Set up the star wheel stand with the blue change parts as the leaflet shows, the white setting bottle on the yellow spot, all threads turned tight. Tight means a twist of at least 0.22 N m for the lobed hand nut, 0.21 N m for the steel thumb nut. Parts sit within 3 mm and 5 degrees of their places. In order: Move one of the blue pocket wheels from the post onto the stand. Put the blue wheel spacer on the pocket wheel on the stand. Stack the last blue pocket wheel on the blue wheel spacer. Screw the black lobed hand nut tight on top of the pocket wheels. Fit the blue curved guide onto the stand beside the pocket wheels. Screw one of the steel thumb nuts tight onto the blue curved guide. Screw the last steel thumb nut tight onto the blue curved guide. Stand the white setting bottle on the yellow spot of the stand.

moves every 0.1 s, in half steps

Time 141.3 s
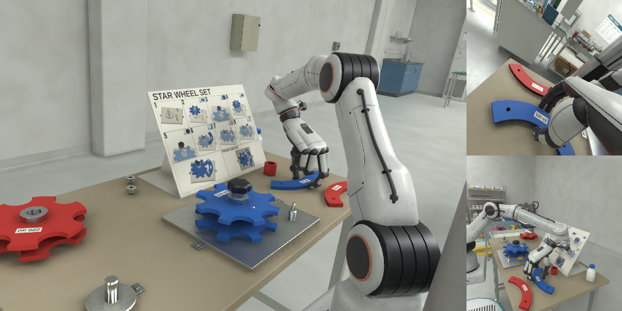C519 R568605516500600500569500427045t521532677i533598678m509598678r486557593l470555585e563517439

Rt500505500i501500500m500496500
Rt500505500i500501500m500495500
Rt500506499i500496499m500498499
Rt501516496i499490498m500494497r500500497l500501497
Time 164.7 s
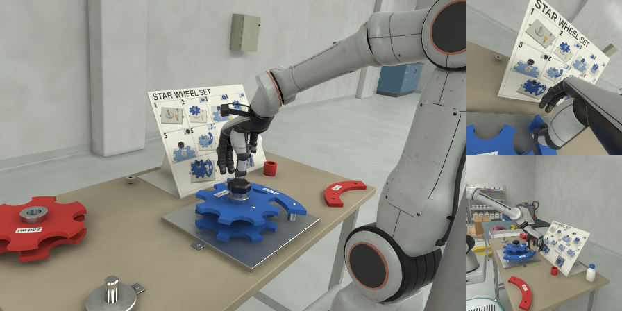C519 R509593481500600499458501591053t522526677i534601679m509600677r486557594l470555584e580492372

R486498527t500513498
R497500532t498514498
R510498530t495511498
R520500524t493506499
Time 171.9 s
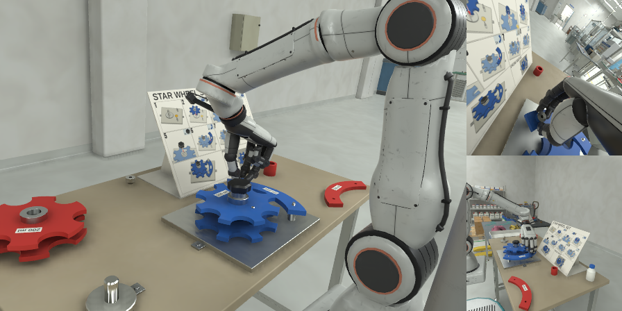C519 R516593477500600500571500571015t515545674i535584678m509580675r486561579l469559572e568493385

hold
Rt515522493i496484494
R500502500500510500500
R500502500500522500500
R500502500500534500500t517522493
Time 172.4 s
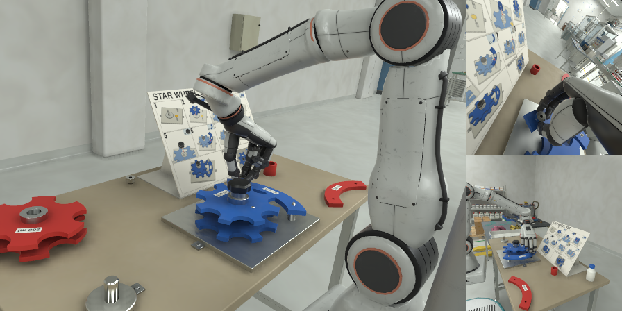C519 R517593476500600500577500563014t515545674i534584678m508578674r486561579l469559572e567493386

R498502501500540500500t509520494i497486495m500495498
R498502501500528500500
R497502503500512500500t511524494i496482495m500493499
hold
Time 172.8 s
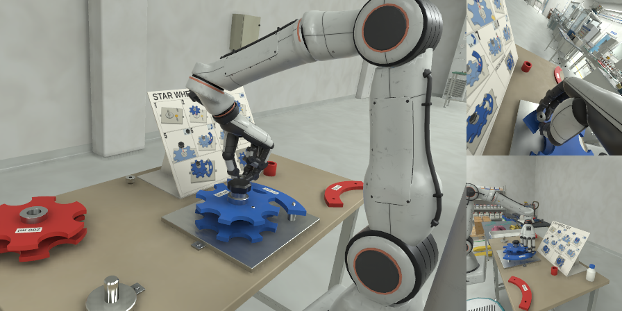C519 R517593476500600500586500550010t511547674i534583679m509575674r486561579l469559572e562494390

Rt513524493i496481494m499492497
Rt512520495i497485496m499493498
R499498504t505508498i499493498m500498499
R501494504t500499500i500501500m501504501
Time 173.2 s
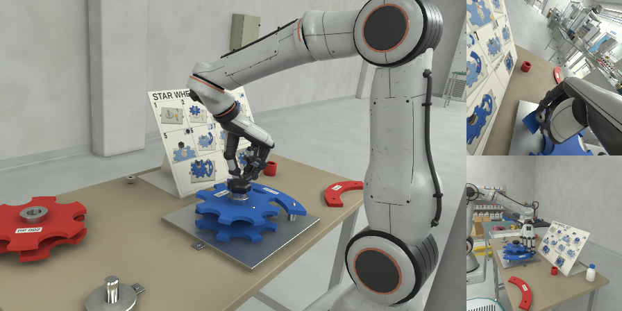C519 R517593476500600500587500550007t510549674i535583679m508571674r486561579l469559572e562494390

R499492504t500498500i500502500m501505501
Rt501497500i499502500m500505501
R499496504500486500500t501497500i499502499m500504500
R499498504500468500500t502495500i500505499m500506500r500500501l500500501
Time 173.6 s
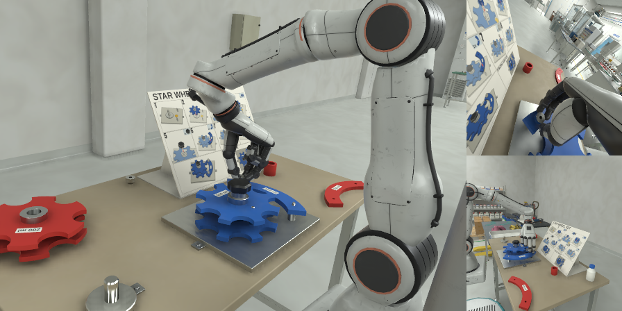C519 R517592477501600500583500556015t510545674i534585679m508578675r486561579l469559572e563494390

R499496504501446502500t507489502i500510500m501515502r500499502l500499502
R497496503501428502500t510489502i500508500m501519503r500497509l501497507
R500496500502428501500t508495502m500512503r500498506l500498505
R500498500502436501500t504502501m500503501r500496506l501498507
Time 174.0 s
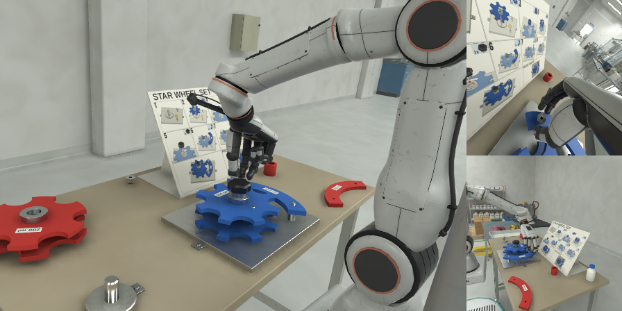C519 R516592477500600500546500589039t520535677i534594678m509596678r486558587l469556578e574492380

R501498498502460501500t501505500r500498505l501499506
hold
Rr500500503
R500498500r500501502l500500501
Ri500497500m500499500r500501502
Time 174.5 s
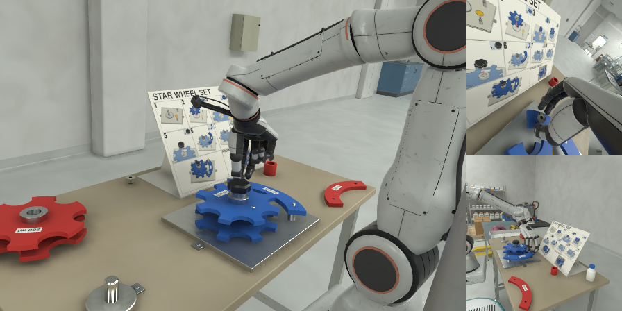C519 R516592477500600500535499594034t521539676i534594678m509595678r486556592l470555584e578492376

R500500500t500506500i500492500m500493500
R501502498t500511500i500487499m500488500
Rt500511500i499493499m500489500
R501500498t501497500i499495500m500495500
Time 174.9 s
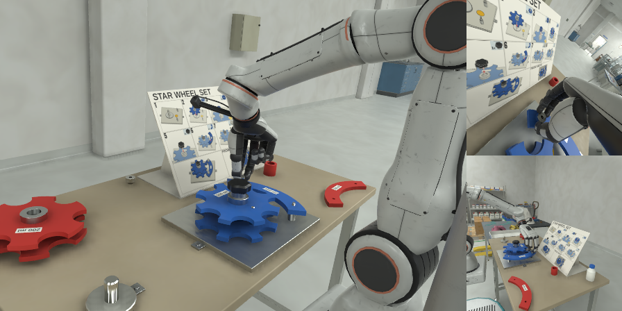C519 R516592477500600501535499594019t521544677i534585678m509585678r486557594l470555584e578492376

Rt501508497i499495498m499497498r500500499
Rt502519494i498490497m499493496r500500496l501501497
R502500499499522502500t503529490i497486495m499489494l501501496
R502500499499550502500t504529491m499489495r500500496
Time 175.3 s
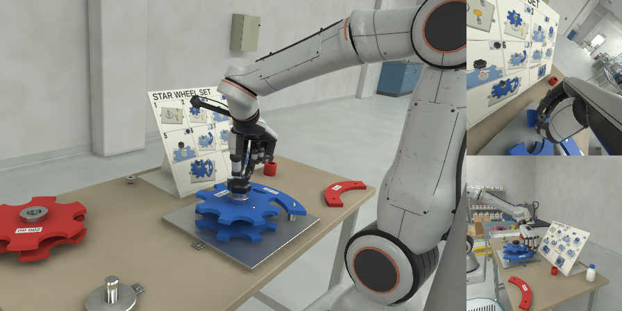C519 R516592477499600501541500591017t521546676i534585678m509584677r486557590l470556582e577492377

R502500499498574499500i497484495m500488495r499500496l501501496
R504500499498584499500m500489495r499500496
R504500499499560498500i497484494r500501496l500501497
R502500501499526498500t503528490r500501496l500501497
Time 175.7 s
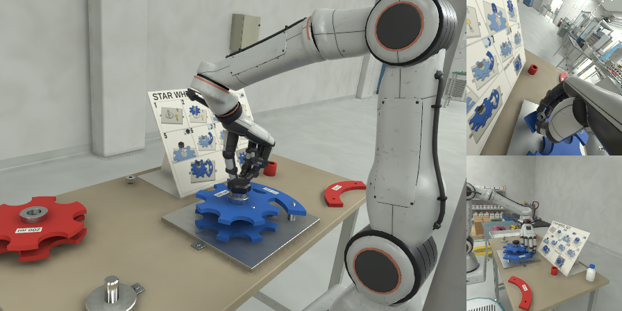C519 R516592477500600501581500559017t521545677i534584678m509582677r486557585l470557577e565493388

hold
R504500499t503528490r500501496l500501497
Rt502524492i498487495m499492496r500501498
R510500503t501510497i499495498m500496498r500501500l501500500
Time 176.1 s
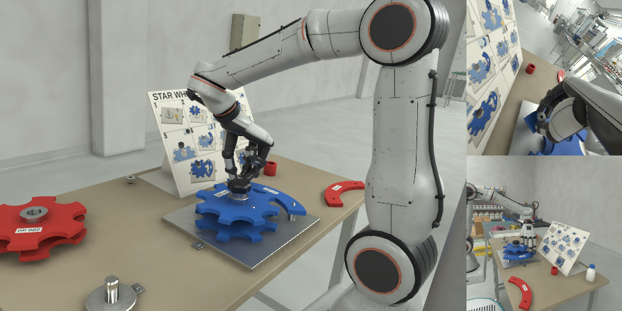C519 R516592477500600501582500557017t521545676i534584678m509582677r486558581l469559574e564493389

R514498508t500499500i499500500m500501500r500499502l500499502
R513498522498492499500i500502500
R508498538500482500500t500502500i500504501m500504501l500500501
R509500544500478500500t501504499
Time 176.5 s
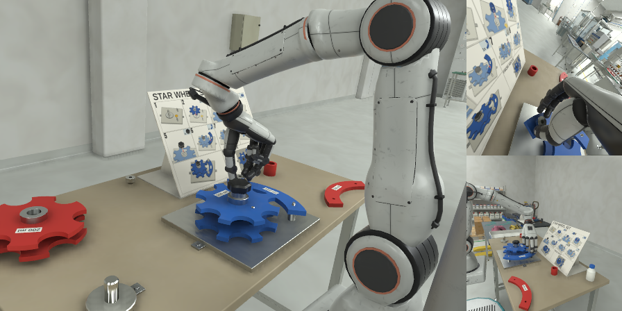C519 R517592480500600500578500562030t519534678i533586678m509584677r486557583l469558576e564493389

R514500541501476498500t502506498i500505500m500506500r500500501
R520502533502476499500t500504497i500510499m500511500r500499503l501498503
R527500522502476501500t498500498i500513500m500514501l501498505
R531498509502476501500t496498498r499501506l500500504
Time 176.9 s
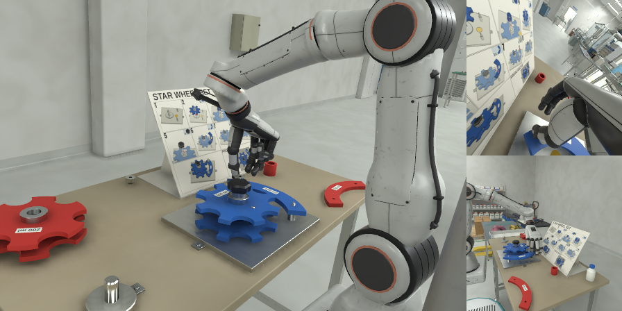C519 R519592488500600499567500574041t526533676i533596678m509596677r486556586l470556579e567493388

R530498498502476501500t494498499r499501505l500501504
R525498486502476501500t490497500r500501505l500500502
R518500478502476501500t490494501r500500503l500500502
R508500471501474498500t492491501r500500503l501499502
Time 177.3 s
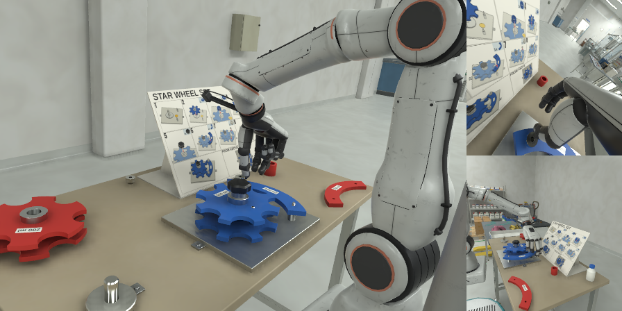C519 R524592487499600500553500585041t521538675i533601678m509600678r486557592l469557582e573492382

R496500468501474498500t495489502
R483500470500476500500t498490502
R475500477500476500500t502496501
R470498488500476500500t504503500l500500501
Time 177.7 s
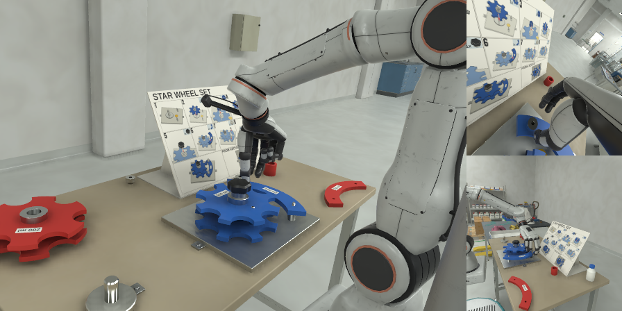C519 R521592481500600500537500593052t517527677i533601678m509600678r486557594l470556584e578492376

R466498497499478502500t504505500
R465500507499478502500t503504500
R469500516500478500500t502503500
R475498524502476501500
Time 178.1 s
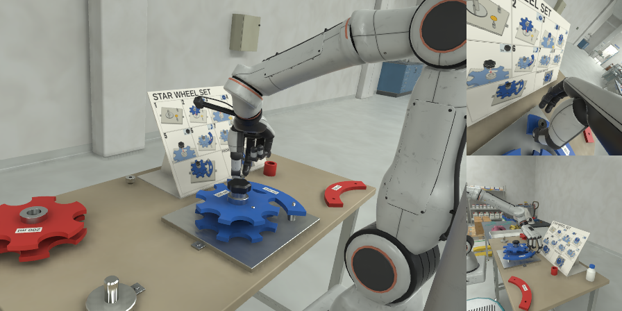C519 R514592482501600500520500598049t521530677i533601678m509600678r486557594l469556585e577492377

R484498529501476502500t501504500
R495496532501478502500
R506496533501478502500t500506499
R515498527501478502500t498507499
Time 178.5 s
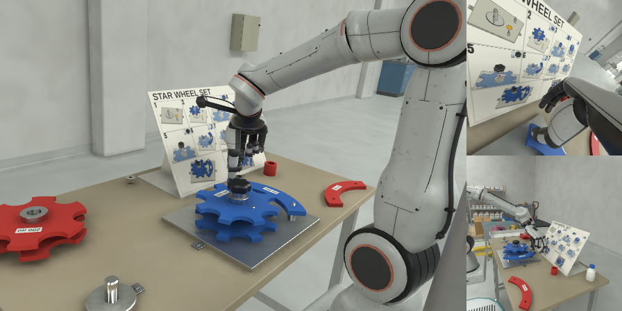C519 R511592488500600500503500600049t525530677i533601678m509600678r486557594l469556585e575492379

R524498519500478500500
R529498506500476500500t494503499
R528498495502476501500t493498500
R525500484502476501500t493495500
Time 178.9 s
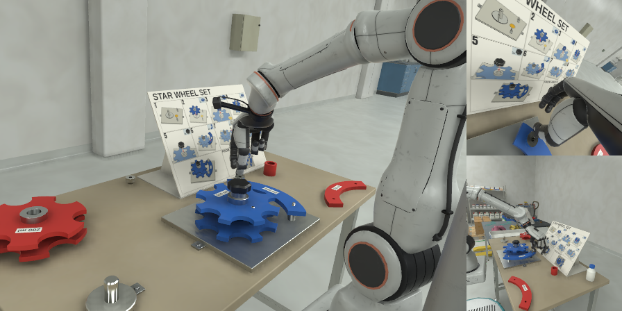C519 R515592490500600500485500599039t523540675i533601678m509600678r486557594l469556585e577492376

R520500474502478501500t495493501
R509500467500478500500t495489502
R497500466500478500500t499492501
R486500469499478502500t502493501
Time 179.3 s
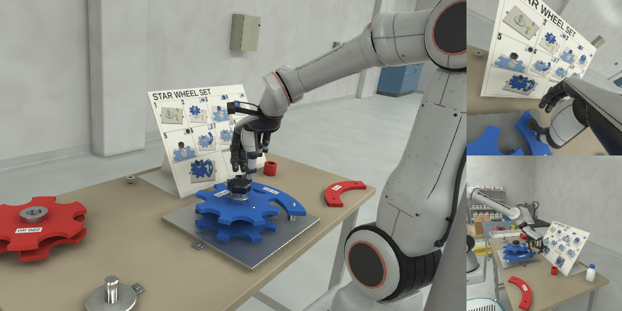C519 R517592484500600500468500595047t517532676i533601678m509600678r486557594l469556585e581492370

R478498475499478502500t503496501
R483498485498486499500t504499500
R493500494t503502500
Rt502504500
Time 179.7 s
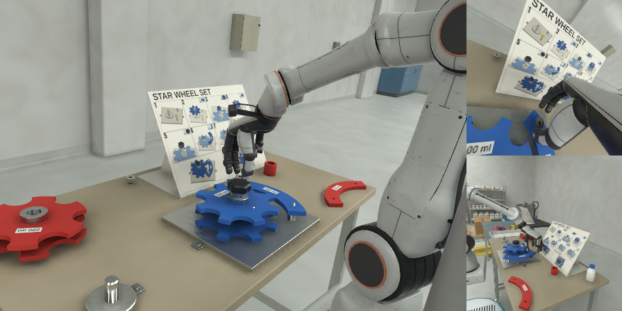C519 R514592480501600500458500591050t520529677i533601678m509600678r486557594l469556585e581493369

R500500500499500502500
Rt502504500
Rt502504499
R501500498i500498500m500498500
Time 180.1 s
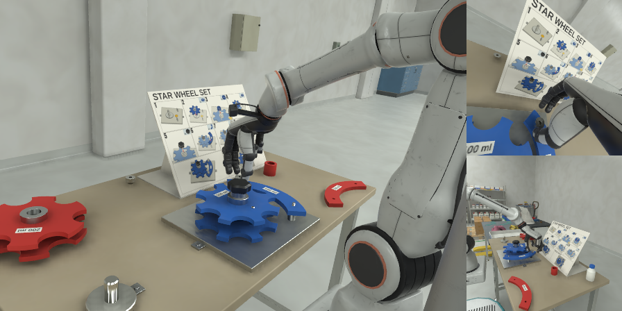C519 R514592480500600500458500591049t520530677i533601678m509600678r486557594l469556585e581493369

R505502489t501503500i500492500m500492500
R510502480t501501500i500487500m500488500
R509502482i500487500m500488500
Rt500502500i500494500m500496500
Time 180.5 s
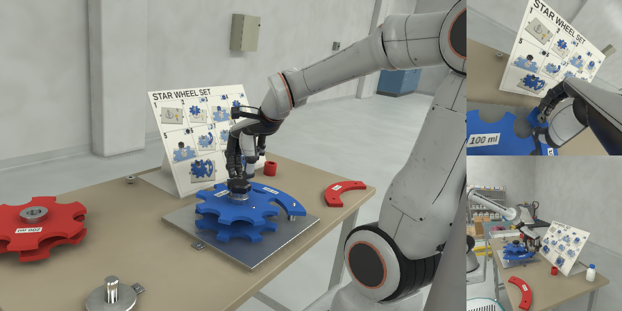C519 R515592477500600500458500591035t521532677i533588679m509588678r486557594l469556585e583493366

R502500499t501513498i500497498m500498498r500500498l501500498
Rt502523495i499494497m500494496r500500496l501500496
Rt502529492i498489496m499489495r500500496
Rt501519495m499492497r500500496l501501496
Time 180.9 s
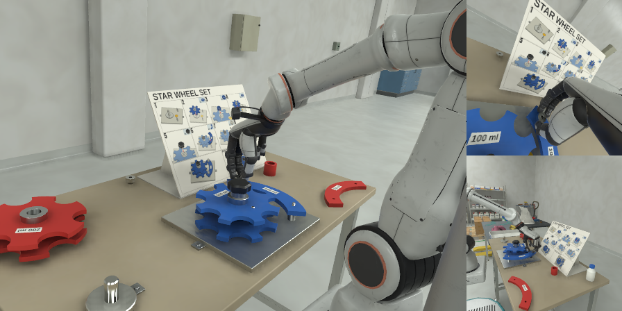C519 R515593477500600500458500591018t522545675i533586677m509584676r486557590l470556581e583493366

R500498500500514500500t501513497i499491498m500494499r500500496l501501496
R500498500500530500500r500501496
R500500500500538500500t502514496m500493497r500501496l500501497
R500500500498544499500t503517495i498490497m499491496r500501496l500501497
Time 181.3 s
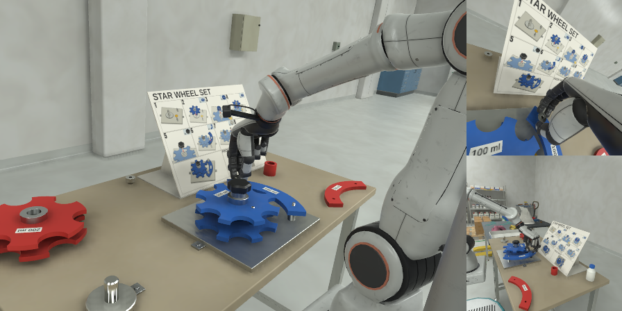C519 R515593477499600500475500597018t520545675i534584678m509585677r486558585l470557577e584493367

R501500498498550499500t505520493i498489496m499489495r500501496l500501497
R502500499500554500500t505522493r499501496l500501497
R502500499501566498500t506521493r499501497
R502500501499576498500r499502498l500501498
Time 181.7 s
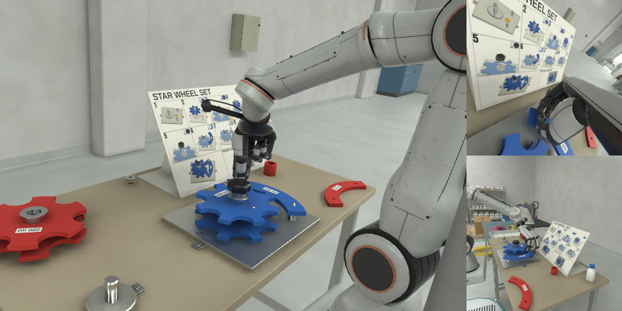C519 R516592477499600500517500599016t518546675i535584677m508584676r486559581l469559573e581492372

R502502501499580498500
R504502499499578498500
R506502500499550498500t509520494i497490496r500501499
R506502500496520499500
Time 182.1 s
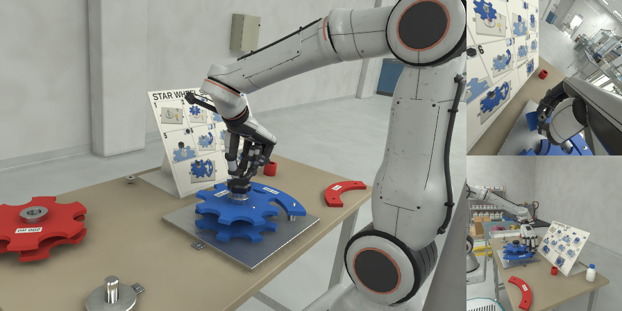C519 R515592477499600502563499578015t517547674i535583677m508584676r486560579l469560572e571492383

R507500498496504499500
Rt511521494
R507502498498504499500
R507502498498514499500t512521493
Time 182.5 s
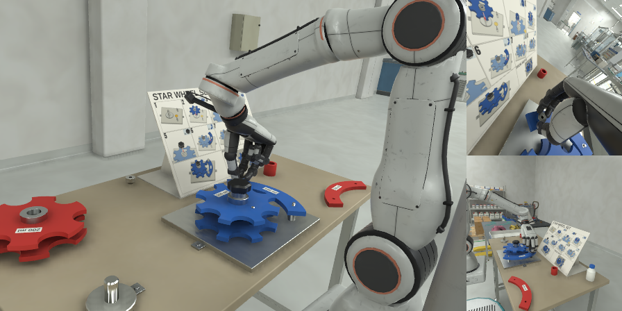C519 R515592477499600501564500577015t517547675i535583677m508583676r486561579l469560572e570492383

R507504498498528499500
R507504496498540499500
R507504496498546499500
R507504496499532498500
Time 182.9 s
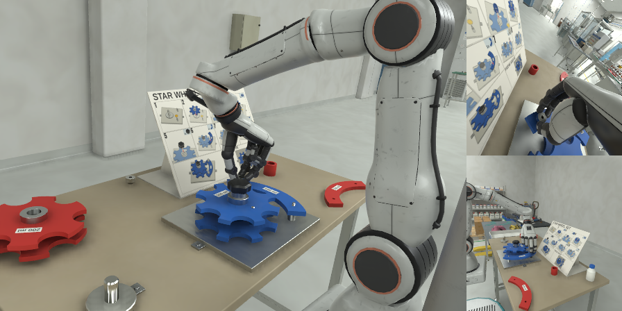C519 R515592477499600501582500558016t518546675i535583677m508584676r486561579l469560572e564493388

Rt512522493
R507504498498504499500
Rt511522493i497488496m500493497
R504504499498504499500
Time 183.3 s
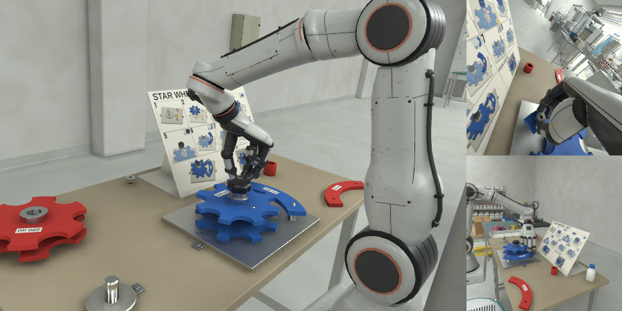C519 R516592476500600501585499553016t521545675i534584677m508581675r486561579l469560572e563494390

R504504499498514499500
R504504501498526499500
R504504501498536499500
R506504502498542499500
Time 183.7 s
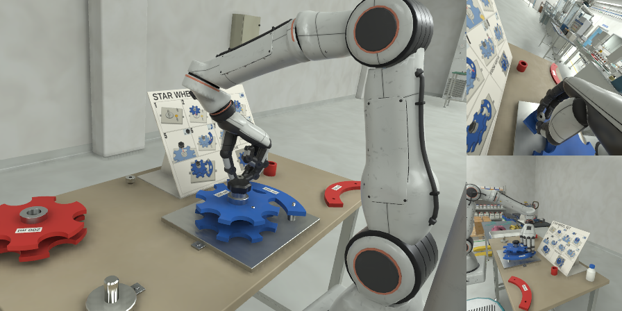C519 R516592476500600501592499538015t520546675i534585677m508579674r486561579l469560572e559495393

R506504502498530499500t512523492i497486495m500497499
hold
hold
R512502503t512518495i497489496m500498499
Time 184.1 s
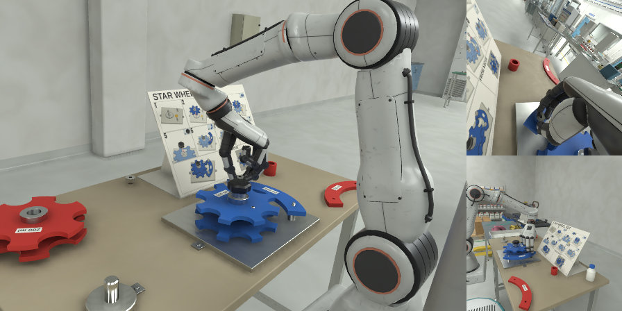C519 R516592476500600501596499527014t518546675i534584677m509579674r486561579l469560572e557496396

R517498505t505507499i499496499m500499500
R515480504t500501500i500501500m500501500
R508464502t500501499i501503500m500503500
R479460492500500500500i501504500m500503500
